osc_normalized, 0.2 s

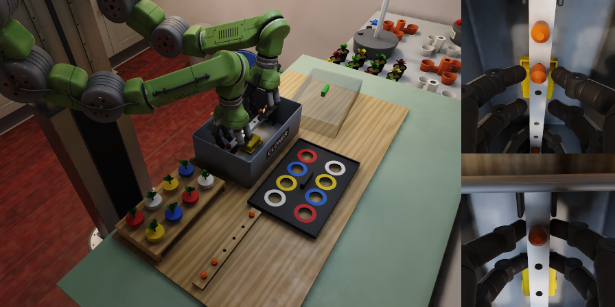R 427 112 87, 0 0 -100, -100 0 0, 15, tips 18 -15 146, 18 16 146, -18 15 146, -18 -15 146. L 427 252 115, -1 -22 -98, 100 0 -1, 22, tips 18 19 146, 18 -19 146, -18 -18 146, -18 18 146. Base. Camera 857 -464 774, -43 56 -71, 82 58 -3

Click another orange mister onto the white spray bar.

[0.000, 0.000, 0.000, 0.000, 0.000, 0.000, 1.00, 0.000, 0.000, 0.000, 0.000, 0.000, 0.000, 0.000, 0.000, 0.000, 0.000, 0.000, 0.000, 0.000, -0.006, 0.006, 0.005, -0.007, 0.000, 0.65, 0.000, 0.000, 0.000, 0.000, 0.000, 0.000, 0.000, 0.000, 0.000, 0.000, 0.006, 0.000, 0.000, 0.000, 0.000]
